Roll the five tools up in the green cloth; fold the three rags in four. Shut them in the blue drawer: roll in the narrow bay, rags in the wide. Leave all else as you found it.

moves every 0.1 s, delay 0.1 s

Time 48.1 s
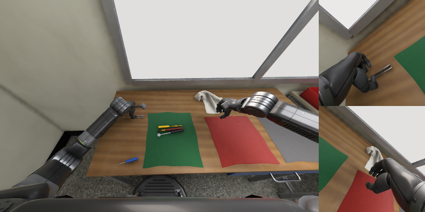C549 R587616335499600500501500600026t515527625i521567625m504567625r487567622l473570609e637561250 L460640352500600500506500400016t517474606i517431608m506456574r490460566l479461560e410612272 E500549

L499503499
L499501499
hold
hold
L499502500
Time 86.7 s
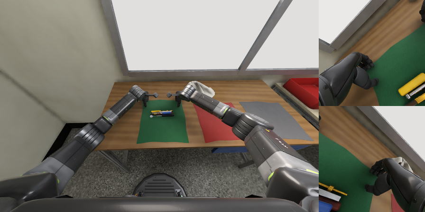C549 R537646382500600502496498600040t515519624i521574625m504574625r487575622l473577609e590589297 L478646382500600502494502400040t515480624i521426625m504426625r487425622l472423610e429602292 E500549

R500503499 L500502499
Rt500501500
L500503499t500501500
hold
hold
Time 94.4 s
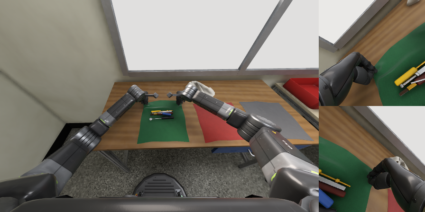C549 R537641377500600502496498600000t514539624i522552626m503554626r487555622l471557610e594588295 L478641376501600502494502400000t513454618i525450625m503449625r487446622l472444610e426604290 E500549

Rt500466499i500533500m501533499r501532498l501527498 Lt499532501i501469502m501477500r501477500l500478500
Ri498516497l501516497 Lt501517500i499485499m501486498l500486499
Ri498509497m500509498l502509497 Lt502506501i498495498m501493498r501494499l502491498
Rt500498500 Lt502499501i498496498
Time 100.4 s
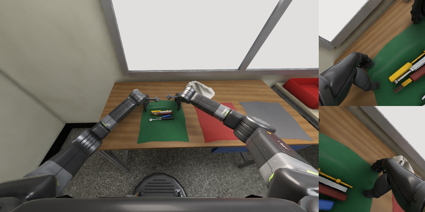C549 R536646378500600501496499600074t515502624i522592626m504591625r488592621l472592608e591590295 L479646374500600501494501400058t514490624i521417626m504417625r488417622l473414609e427606288 E500549

Rm501501501
R500504499 Lt501499501
hold
Rt500501501
Rm500502501 L499504499
Rt500506500i500497499m500495500r500494500l500495501 Lt501496500i500505500m500505500r500505500l500506500
R500503498t500504500i500497500l500495501 Lt501497500
Ri500496500r500495500l500496500 L499503499500500500500m499505500r500505500l500505500
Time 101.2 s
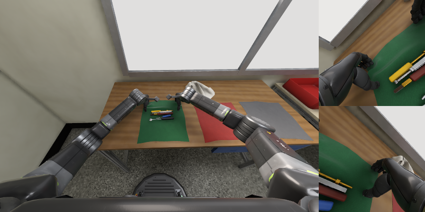C549 R536646379500600501496499600073t515502625i521590625m504590625r488591621l472590609e591590296 L479646374500600501493501400057t514490625i521418626m505417625r488418622l473416609e427606289 E500549

R500503499t500505500i500494500m500495500r500495500l500500499 Lt501496500i500505500m499505500r500505500l500505500
Ri500495500m500495500r500495500l499502499 Li500505500m500505500r500505500l500506500
Rt500505500i500495500r500495500l499503498 Lt501496500i500506500m500505500r500505500l500505500
Rt500506500i500495500m500495500r500495500l499503498 Lt500495500i500506500m500505500r500506500l500505500
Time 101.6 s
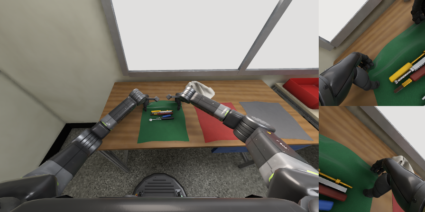C549 R536646379500600501496499600063t515505624i521583625m504584625r488582621l473582611e591590295 L479646374500600501493501400049t515489625i521424626m504425625r488425622l472425609e427606289 E500549

Rt500506500i500495500m500495500r500495500l499504498 Lt500495500i500506500m500505500r500506500l500505500
Rt500506500i500495500r500495500l499508498 Lt500495500i500507500m500505500r500506500l500505500
Rt500506500i500495500m500496500r500495500 Lt501494500i500507500m500505500r500506500l500505500
Rt500506500i500495500m500496500r500495500 Lt501493500i500507500m500505500r500506500l500505500
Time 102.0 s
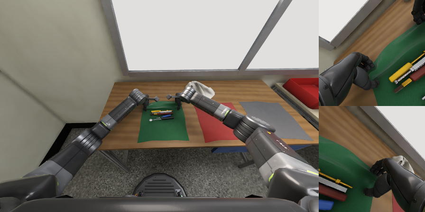C549 R536646379500600501496499600056t515508624i521579625m504579625r488577621l473584611e591590296 L479646374500600501493501400041t514486625i521430626m504430625r488432622l472430609e427606289 E500549

Rt500506500i500495500m500496500r500495500 L499504498t501493500i500507500m500505500r500506500l500505500
Rt500506500i501495500m500496500r500496500 Lt500493500i500507500m500505500r500506500l500505500
Rt500506500i501495500m500496500r500496500 Lt500493500i500507500m500505500r500506500l500505500
Rt500506500i500495500m500496500r500496500 Lt500492499i500508499m500505500r500506500l500505500
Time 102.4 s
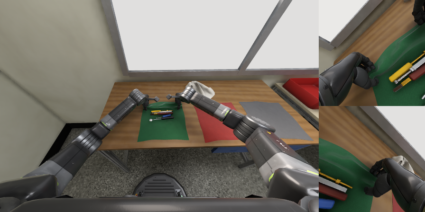C549 R536646379500600501496499600048t515511624i521574625m504574625r488571621l472590609e591590296 L479646374500600501493501400028t515480625i521438626m504437625r488439622l472436609e427606289 E500549

Rt500506500i500495500m500496500r500496500 L499504499t500492499i500508499m500505500r500506500l500505500
Ri500495500m500496500r500496500 L499503499t500492500i500507500m500505500r500506499l500505500
Rt500505500i500495500m500496500r500496500 Li500505500m500505500r500506499l501505500
Rt500505500i500495500m500496501r500496500 Lt500494500i500506499m500505500r500506500l501505500
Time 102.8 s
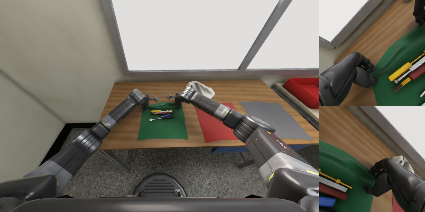C549 R536646379500600501496499600038t515515624i521568626m504568625r488566621l472590609e591590296 L479646374500600501493501400011t515472625i521447626m504444626r488448622l472443609e427606289 E500549

Rt500505500i500494500m500496501r500496500 L499504498t500492499i500506498m500506499l500505500
Rt500506500i500494500m500496500r500496500 Lt500491500i500504499m500506500l500505500
Ri500494500m500495500r500496500 L499503499t500495499m500506499l500504500
Rt500506500i500494500m500495500r500496500 Lt500493499i499500500m500502499
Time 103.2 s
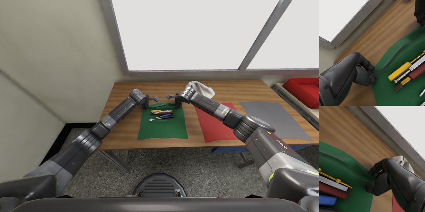C549 R536646379500600501496499600029t515519624i521562626m504563625r488561621l472590609e591590296 L479646374500600501493501400006t515470626i521451625m504447626r488453622l472450609e427606289 E500549

Rt500506500i500494500m500495500r499496500 Lt501487497i499504498m501504498
R500503499t500506500i500494500m500495500r499496500 Lt501482496i499506498m501505498
Rt500506500i500493500m500495500r500495500 Lt501481495i500507497
Rt500507500i500493499m500495500r500495500
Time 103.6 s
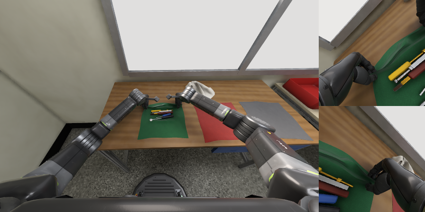C549 R536646379500600501496499600019t515522625i521556626m504558625r487556621l472590609e591590296 L479646374500600501493501400001t515467625i521452625m504450625r488453622l472451609e427606289 E500549

Rt500507500i500493498m500495500r500495500
Rt500507500m500495500r500495500
Rt500508499i500497499m500495499r500495500 Lm500504498
Rt500509499m500495500
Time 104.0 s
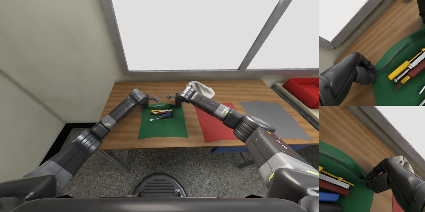C549 R536646379500600501496499600008t515527625i521548625m504552626r487550622l472590609e591590296 L479646374500600501493501400000t515466625i522452625m504450626r488453622l472451609e427606289 E500549

Rt501508498i499500500m500499499
R501503499t501512497i499497499m500498499 L500504499
R501503499t501515496i499494498m500497498
hold
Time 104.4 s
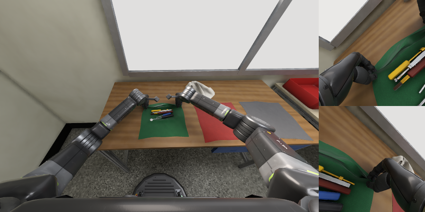C549 R536646378500600501495499600004t515530625i521549625m504550625r487547622l472590609e591590296 L479646374500600501493501400000t515466625i522452625m504450625r488453622l472451609e427606289 E500549

hold
L499503499
R501503499
hold
R501504499
hold
R501503499
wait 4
R501504499
hold
L500504500
R501503499
hold
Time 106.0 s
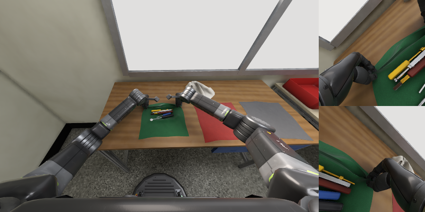C549 R536646379500600501495499600001t516533624i521548625m504549625r487547622l472590609e591590296 L479646374500600501493501400000t515466625i522452625m504450625r488453622l472451609e427606289 E500549

L499503499
hold
R501504499
hold
hold
R501503499
hold
hold
L500504499
hold
R501504499t500512497 L499503499
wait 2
Rm500496499
R501503499i499494498
hold
Ri499493497 L500504499
Rt499512496
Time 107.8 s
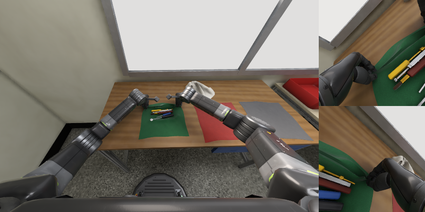C549 R536646379500600501495499600000t517534625i521548625m504548625r487547622l472590609e591590295 L479646374500600501493501400000t515466625i522451625m504450625r488453622l472451609e427606289 E500549

L499503499
R501504499
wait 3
R501502498501500500500t500518494i499490496m501495498 L499502499t501478493i498511496m501505498
R501500498502500500500t501525490i499486494m501493497l501499500 L499499498502500500500t503471488i497515493m501507496
R501497497503500500500t501526489i499485493m501493496 L500496498503500500500
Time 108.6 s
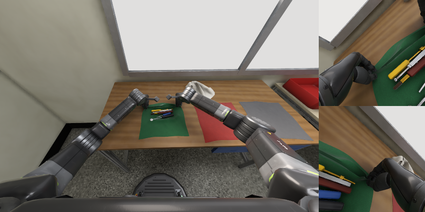C549 R536646378500600502495498600000t516534624i520548625m504547625r487547622l472590609e592591295 L479646374500600502493502400000t516466625i523452625m504450625r488453622l472451609e426606288 E500549

R501493496504501500500 L500493497504500500500t502470487m500508496
R500489495505501500500l500498500 L499488496506500500500
R500487494506500500500 L499486494506500499500
R500488493506500500500 L499487494506500499500
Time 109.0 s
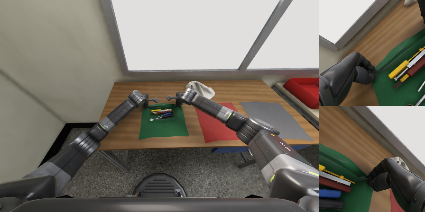C549 R536643377500600508496492600000t517535624i521549625m504547625r487547622l473588609e594591293 L479642373500600508493508401000t516465625i521451625m503450625r488453622l472451609e424607286 E500549

R500489492507500500500l500499500 L499489493507500500500
R499491492508500501500l500499500 L499491493509500500500
R500492491509500501500l500499500 L500493493509500499500
R500493491510500500500l500499500 L500494493510500499500
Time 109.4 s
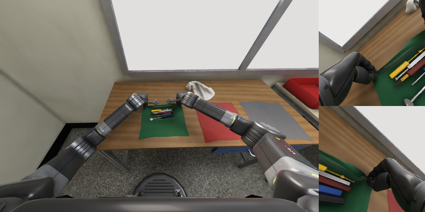C549 R536639374499598519496481598000t517535624i521549625m504547625r487547622l473586609e598592290 L479638371501598519493519402000t516465625i521451625m503450625r488453622l472451609e421609283 E500549

R500494490510500500500l500499500 L499494492510500499500
R500494490510500500500l500499500 L500494491510500499500
R500494489510500501500l500499500 L500494491510500500500
R500494489510500501500l500499500 L499494491510500500500
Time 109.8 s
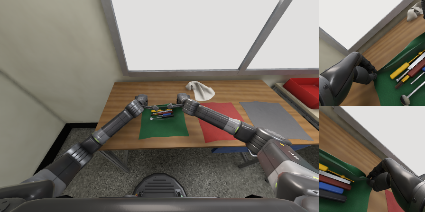C549 R536636370498594535496465594000t517535624i521549625m504547625r487547622l473584609e602596283 L479636368502594535494535407000t515465625i521451625m503450625r488453622l472451609e418613275 E500549

R500494490510500500500l500499500e506505490 L499494492509500499500
R499495491508500500500l500499500 L500495493508500499500
R500497492507500500500l500499500 L500496494507500499500
R500497494506500500500l500499500 L499497495506500500500
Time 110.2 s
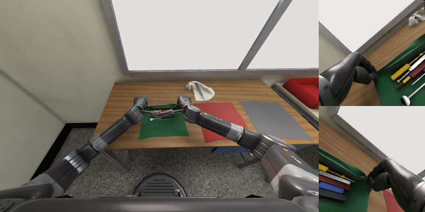C549 R536634368498589545497455589000t517535624i521549625m504547625r487547622l473583609e604598280 L479634366503589545494545411000t515465625i521451625m503450625r488453622l472451609e417616271 E500549

R500497496504500500500l500499500 L499497496504500500500e496501496
L500498497502500500500
R499499498l500499500
hold
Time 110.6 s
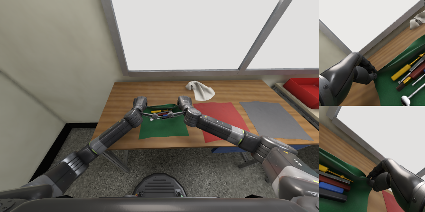C549 R536633367498587550497450587000t517535624i521549625m504547625r487547622l473582609e605599278 L479633365503587549494550413000t515465625i521451625m503450625r488453622l472451609e415616269 E500549

Rl500499500
Rl500499500
hold
Rl500499500
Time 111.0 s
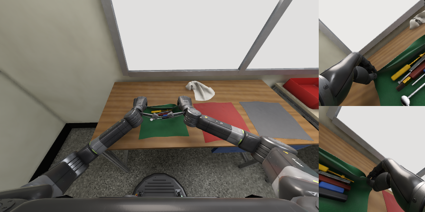C549 R536633367498587550497450587000t517535624i521549625m504547625r487547622l472581609e605599278 L479633365503587549494549413000t515465625i521451625m503450625r488453622l472451609e415616269 E500549

Rl500499500
R500499499501500500500 L499499498501500500500
R500499497502500500500l500499500 L499499497502500500500
R500499494504500500500l500499500 L499500495504500499500
R500499492506500500500 L499500494506500499500
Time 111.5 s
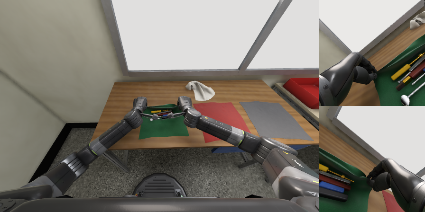C549 R536633366498586551497449586000t517535624i521549625m504547625r487547622l472580609e605600277 L478633364503586551494551414000t515465625i521451625m503450625r488453622l472451609e415617268 E500549

R500500491507500501500l500499500 L500500492507500500500
R500500489508500501500l500499500 L500500490508500500500
R500501488509500500500 L500501490510500499500
R500502488510500500500l500499500 L499501490510500499500
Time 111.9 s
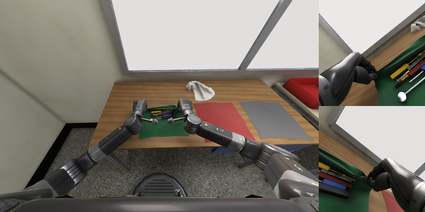C549 R536633363497580560497440580000t517535624i521549625m504547625r487547622l472578609e606603273 L478633361504580560495560420000t515465625i521451625m503450625r488453622l472451609e415619263 E500549

R500503488510500500500l500499500 L499503490510500499500
R500503488510500501500l500498500e501507488 L499504491510500499500t503471488
R500505489509500501500 L499505491509500499500
R500506490509500500500 L499506491509499499500e503505483
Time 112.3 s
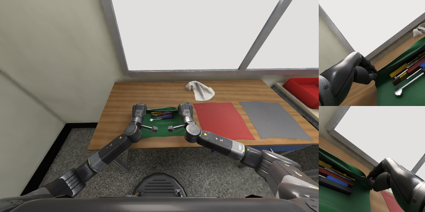C549 R536635358497569572497428569000t517536624i521549625m504547625r487547622l472577609e606607266 L478635358505569572496572431000t515465625i521451625m503450625r488453622l472451609e416624253 E500549

R500505491509500500500l500498500 L499506492509499500500
R500505492508500500500 L500505493508500500500
R500504494506500500500 L500504494506500500500
R499502495504500500500l500498500 L500502496504500499500
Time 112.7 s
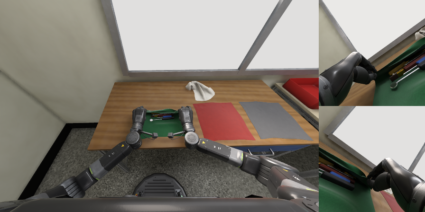C549 R536637355497561579497421561000t516536624i521549625m504547625r487547622l472575609e605610263 L478637355505561579496579439000t515465625i521451625m503450625r488453622l472451609e417625248 E500549

R499501497 L500501497503500499500
R499501499501500500500
Rl501498500
hold
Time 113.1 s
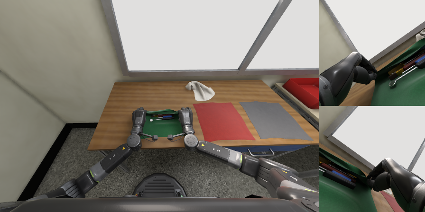C549 R536637354497558581497419558000t516536624i521549625m504547625r487547622l472573609e605611262 L478637354505558581497581442000t515465625i521451625m503450625r488453622l472451609e418626246 E500549

R500499500
Rl500499500
L499500501
R500500501l500499500
Rl500499500 L499500501
hold
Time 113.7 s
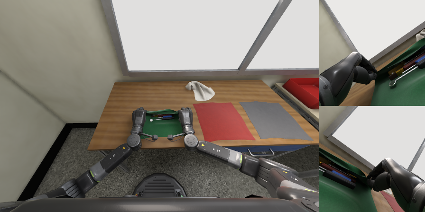C549 R536637354497559581497419558000t516536624i521549625m504547625r487547622l473571609e605611262 L478637355505558581497581442000t515465625i521451625m503450625r488453622l472451609e418626247 E500549

R500499500l500499500
Rl500499500
R500499499
R500500497l500499500 L500500497
R500500494l500499500 L500500494
R500500493 L499500492
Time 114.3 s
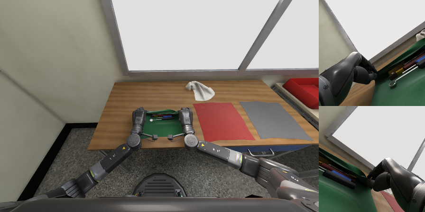C549 R536637354496559581497419558000t516536624i521549625m504547625r487547622l472570609e605611261 L478638354505558581497581442000t515465625i521451625m503450625r488453622l472451609e418626246 E500549

R500500493l500499500 L499500493
Rl500499500
Rl500498500 L500500499
hold
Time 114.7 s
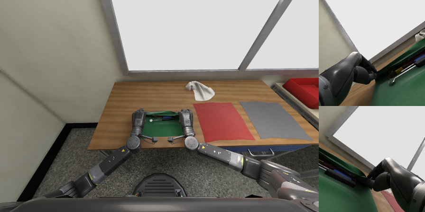C549 R536638351496559581497419558000t516536624i521549625m504547625r487547622l472569609e606611260 L478638352505558581497581442000t515465625i521451625m503450625r488453622l472451609e417626245 E500549

R500500500
Rl500498500
hold
Rt501520492i499489495m501498498r500504501l500501500 Lt502476490i498511495m501504497r499497500l499497501
Rt500504498i500507501m500512501r499515502l500506500 Lt501494496i500494500m501490500r499486502l498488502
Rt499486500i500520501m500521501r499525501l500512500 Lt500513499i500480501m500479500r499476501l499476501
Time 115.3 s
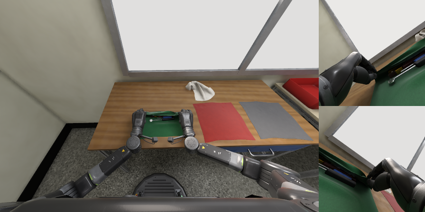C549 R536638351497559581497419558000t517536624i522550625m504548625r487549622l472567609e606611260 L478638352505558581497581442000t515464625i521451625m503449625r487451622l472449610e417626244 E500549

Rt498480501i499523500m500523501r499524501l500508500 Lt500520500i500477501m501476501r499474501l501475499
Rt499479502m500515500r501512499l501507500 Lt499521501i500481499m501483500r501484499
Rt499490500i500511499m500511499r501508498 Lt500510500i500488499m501491500r501492498l502492499
Rt500497500 Lt500503500l501496499
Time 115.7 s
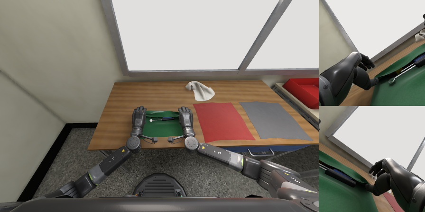C549 R536638351497559581497419558039t515518624i521573626m504572626r487573623l472578609e606611260 L478638352505558581497581442041t515482624i521427625m504425626r487424623l472423610e417626244 E500549

Ri500503500 Li500497500m500499500
Rm500501500
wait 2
R500498500
L500498500
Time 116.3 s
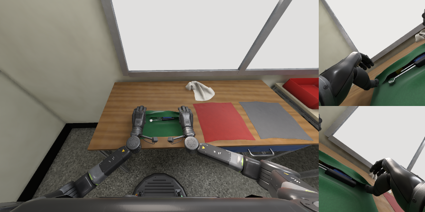C549 R536638351497559581497419558045t515517624i521577626m504577625r487577621l473579609e606611260 L478638352505558581497581442046t515483624i521423625m504423625r487423621l473420609e417626244 E500549

hold
R499498500 L499498500
L499498500
hold
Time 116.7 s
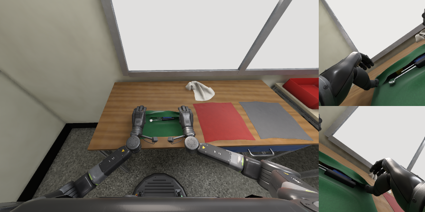C549 R536637351496559581497419558045t515517624i521577626m504577625r487577621l473579609e606611260 L478637352505558581497581442046t515483624i521423625m504423625r487423621l473420609e417626244 E500549

R500498500 L500498500
hold
R500498500 L500498500
hold
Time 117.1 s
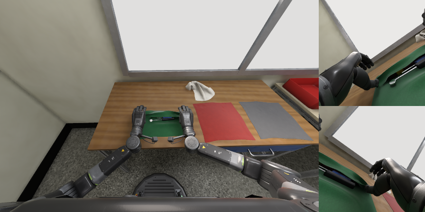C549 R536637351496558581497419558045t515517624i521577626m504577625r487577621l473579609e606611260 L478637352505558581497581442046t515483624i521423625m504423625r487423621l473420609e417626244 E500549

hold
R500499501 L499499500
hold
R500499500 L500499500
hold
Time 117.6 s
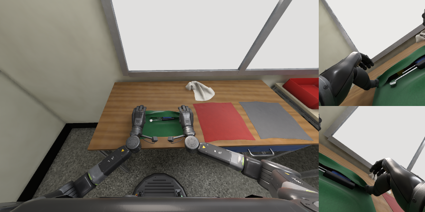C549 R536636351497558581497419558045t515517624i521577626m504577625r487577621l473579609e606611260 L478636352505558581497581442046t515483624i521423625m504423625r487423621l473420609e417626244 E500549

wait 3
R499497501498501500500 L499497501498500501500
R499494502495501500500 L499494502495500501500
R499490502493500500500 L499491503492500500500
R500488503491500500500 L500489503490500500500
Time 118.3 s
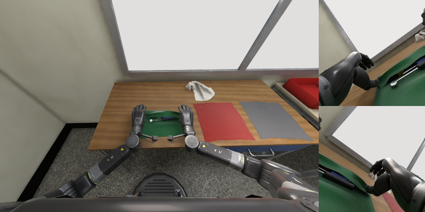C549 R536635352497561579498421561045t515517624i521577626m504577625r487577621l473579609e606610261 L478635352505561579496579439046t515483624i521423625m504423625r487423621l473420609e416625245 E500549

R500487507488500500500e506488514 L500487506488501501500
R500488509485500500500 L499488508486501502500
R500491509484500499500 L499491509485500502500
R500494509485500499500 L500495509484500501500
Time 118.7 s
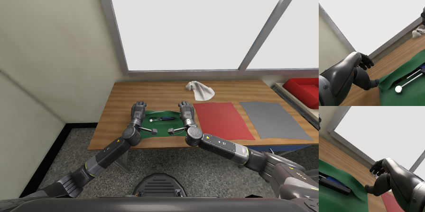C549 R536631354497576565498435576045t515517624i521577626m504577625r487577621l473579609e608605268 L478631354504576565495565425045t515483624i521423625m504423625r487423621l473420609e414622256 E500549

R500496509485500499500 L500496508484500500500
R500497509484500499500 L499496509484500501500
R500498509484500500500 L499498509485500501500e501487528
R500498510485500500500 L499498510485500501500
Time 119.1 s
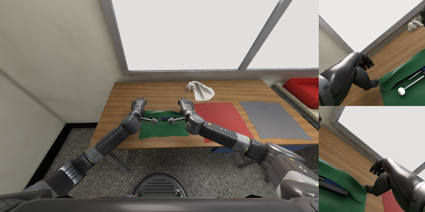C549 R536630357499587549497451587045t515517624i521577626m504577625r487577621l473579609e608601273 L478630357503587548494549413045t515483624i521423625m504423625r487423621l473420609e414619264 E500549

R500498511485500499500 L499498510484500501500
R500498511485500499500e494484521 L500498510484500501500
R500498511484500500500 L499498510485500501500
R500498511484500500500 L499498511485500501500
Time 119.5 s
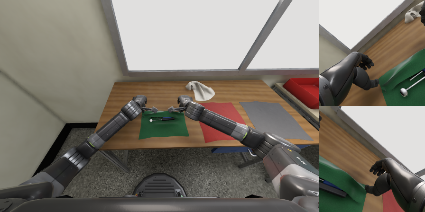C549 R537630361499596528497472596045t515517624i521577626m504577625r487577621l473579609e605595281 L477630361502596527494527404045t515483624i521423625m504423625r487423621l473420609e417613275 E500549

R500498510485500499500 L499498511485500501500
R500498510485500499500 L499498510485500501500
R500498509487500500500 L499498508487500500500
R500498507490500500500 L499498506489500500500
